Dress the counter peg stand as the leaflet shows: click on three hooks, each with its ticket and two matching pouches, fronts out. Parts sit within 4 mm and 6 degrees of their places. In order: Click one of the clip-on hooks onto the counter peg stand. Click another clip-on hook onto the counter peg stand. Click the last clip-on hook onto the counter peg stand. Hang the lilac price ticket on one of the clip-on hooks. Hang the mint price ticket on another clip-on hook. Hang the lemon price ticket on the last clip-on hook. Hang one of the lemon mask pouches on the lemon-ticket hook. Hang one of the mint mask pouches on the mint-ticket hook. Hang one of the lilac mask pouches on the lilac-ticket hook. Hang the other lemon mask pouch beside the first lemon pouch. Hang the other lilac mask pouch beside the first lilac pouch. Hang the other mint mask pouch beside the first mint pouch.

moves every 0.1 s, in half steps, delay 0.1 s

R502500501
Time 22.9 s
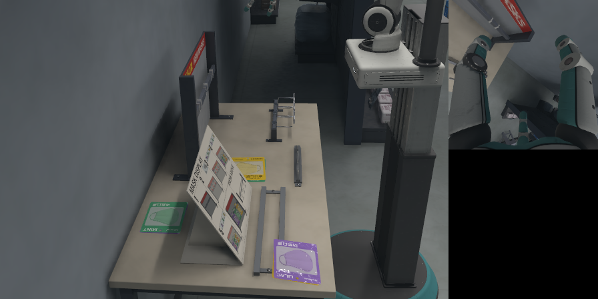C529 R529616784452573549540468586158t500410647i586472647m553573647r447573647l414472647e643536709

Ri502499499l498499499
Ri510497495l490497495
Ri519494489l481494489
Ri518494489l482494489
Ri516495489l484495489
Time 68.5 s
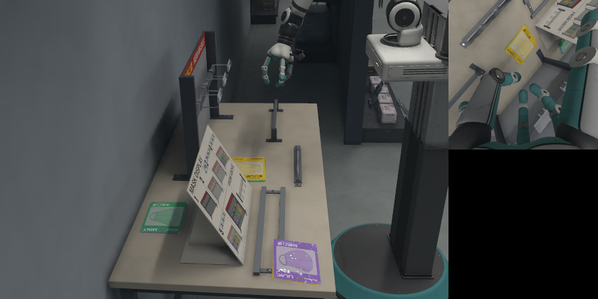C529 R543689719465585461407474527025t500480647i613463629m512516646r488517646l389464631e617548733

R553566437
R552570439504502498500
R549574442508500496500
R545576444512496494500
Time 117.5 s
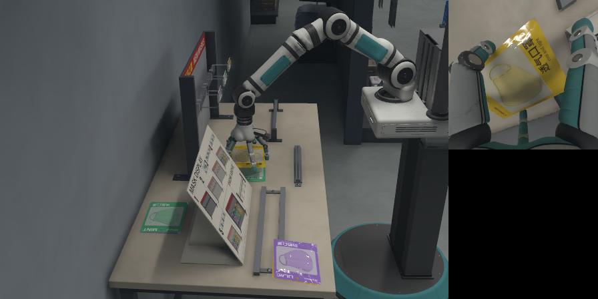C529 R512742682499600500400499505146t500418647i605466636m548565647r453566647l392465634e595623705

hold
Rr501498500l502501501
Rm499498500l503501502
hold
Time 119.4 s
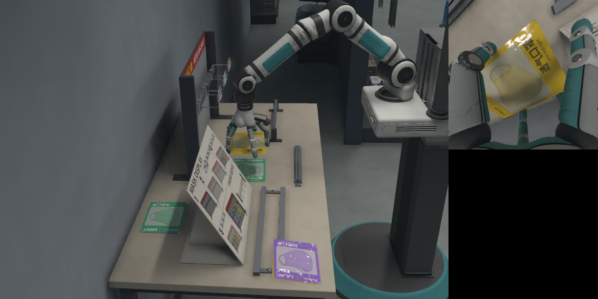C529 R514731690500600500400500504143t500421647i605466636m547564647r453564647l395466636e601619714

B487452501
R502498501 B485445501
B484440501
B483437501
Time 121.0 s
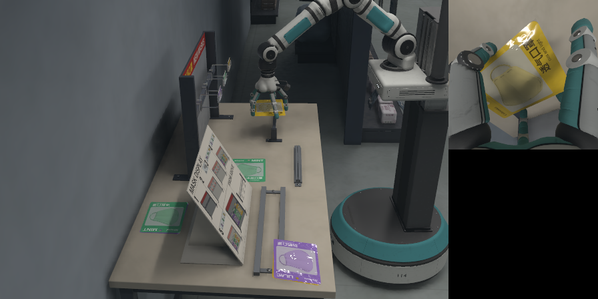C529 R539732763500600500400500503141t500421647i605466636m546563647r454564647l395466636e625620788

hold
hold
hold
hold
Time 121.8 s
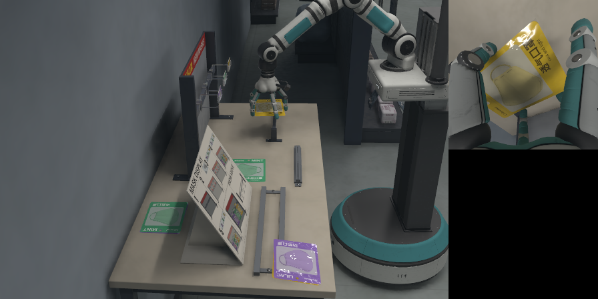C529 R538729763495600505400495499141t500421647i605466636m546563647r454564647l395466636e627618787

R493474507520482517500
R490474507522480518500t500502500m499499500r500498500
R490476510522480521500
R490476510524480522500m500499500
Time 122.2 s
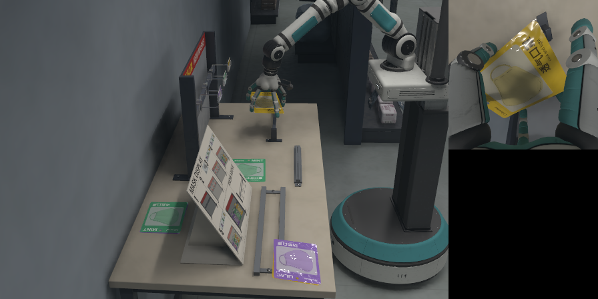C529 R535724765479596519403483482140t500422647i605466636m545563647r454564647l395466636e631614785

R490478510525480520500r500497500
R489482509525480520500
R487484511524480522500
R489486509524478522500
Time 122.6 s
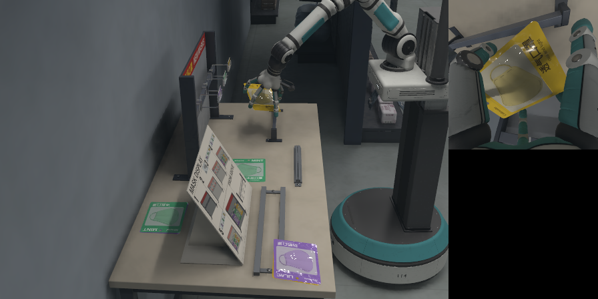C529 R532721767463588530410474466140t500421647i605466636m546563647r454563647l395466636e635612783

R487486511525478520500
R487488511525480520500
R489490512524480522500
R488492513522480521500t500503500m499499500r502499500
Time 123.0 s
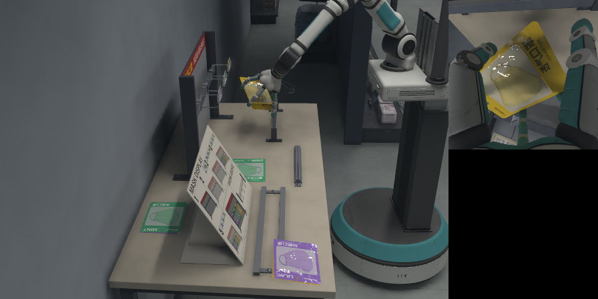C529 R528718769445575538421469447140t500421647i605466636m546563647r454563647l395466636e637611781

R486494512523480519500
R485496514525480520500
R483496513524478522500
R485498511524478522500r501497501
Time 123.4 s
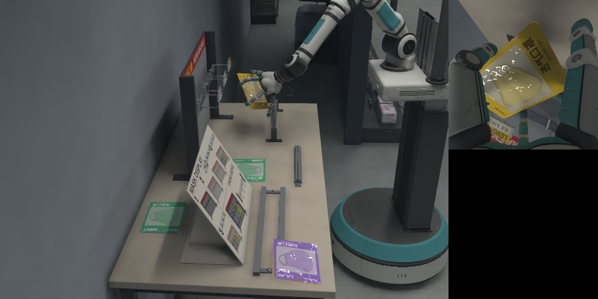C529 R524717772429559539435469430139t500422647i605466636m545563647r455564647l395466636e637612780

R485500514524480522500
R483500513524480522500
R483502513525478520500
R483504513525478520500
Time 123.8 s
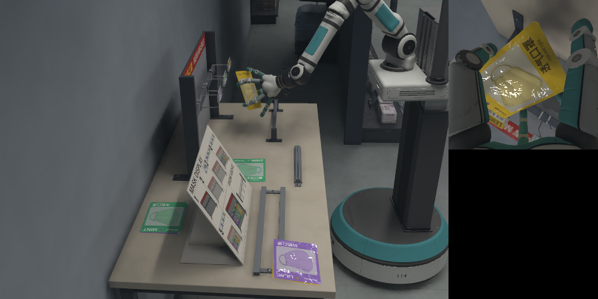C529 R520717774416540536452474416139t500422647i605466636m545563647r454563647l395466636e633615780

R481506513524478522500
R481508513524480522500
R481510513522480521500
R479510512522478521500
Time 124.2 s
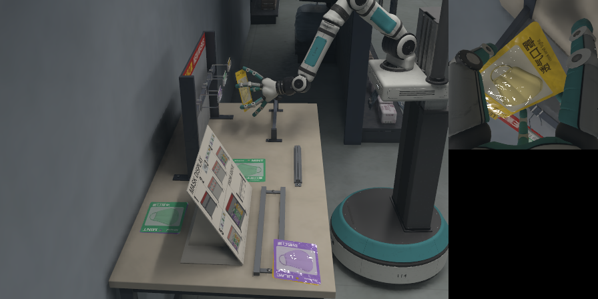C529 R514719776405518526471485405139t500422647i605466636m545563647r455563647l395466636e626621780

R479510512522478521500
R479510512520482520500
R480510508518484516500
R483506507513488512500
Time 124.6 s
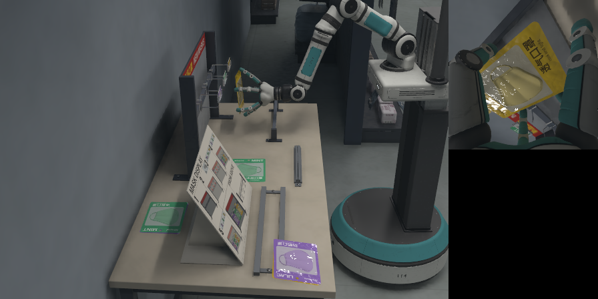C529 R509721778401503515485497401139t500422647i605466636m545562647r455563647l395466636e619629783

R485502507509492509500
R492500504
hold
hold
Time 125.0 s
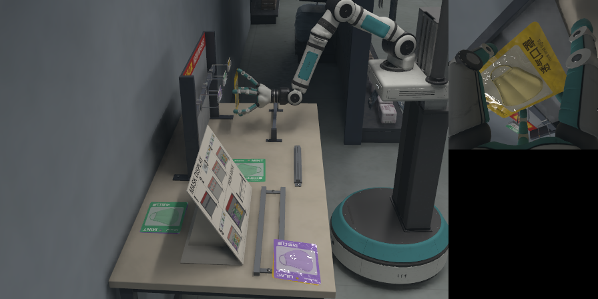C529 R507722778401500512488499401139t500423647i605466636m545562647r455563647l395466636e616632784

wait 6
R500496503
hold
R500496503
hold
hold
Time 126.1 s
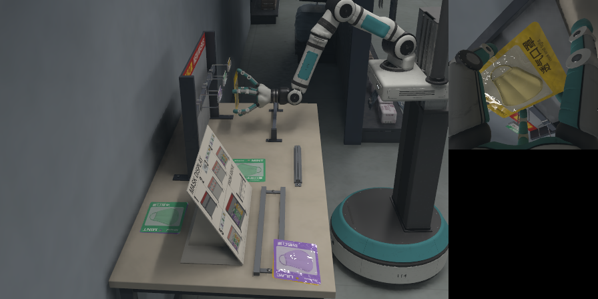C529 R507721778401500512488499401139t500423647i605466636m545562647r455563647l395466636e616632784

R488498503500500503500
R474496506
R469498509500498503500
R470496508
R475500504
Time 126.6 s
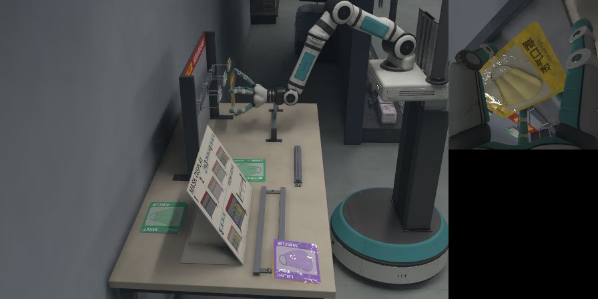C529 R501721779401498512488500401139t500423647i605466636m545562647r455563647l395466636e614635786

R480500503
R482500504
R479500505
R474500506
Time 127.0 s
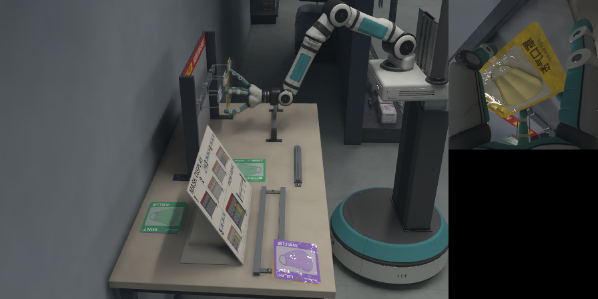C529 R496722780401498512488500401139t500423647i605466636m545562647r455563647l395466636e612638786

R468500507
R471500506
R478500504
R489496502
